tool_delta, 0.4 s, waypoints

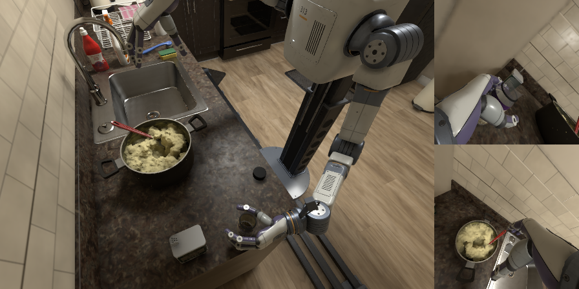R -146 265 485, 0 100 0, -92 0 -39, 96, tips 15 -12 123, 21 106 124, 4 106 125, -13 107 122, -28 104 102. L 40 586 181, -88 15 46, 46 0 89, 60, tips 15 -9 125, 21 -85 126, 4 -82 125, -12 -82 121, -28 -83 109. Camera 648, -2 79 61, 100 2 0

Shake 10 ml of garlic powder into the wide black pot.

R500500500 L501500510500500500487t500494500i500507500m500508500r500508500l500507500
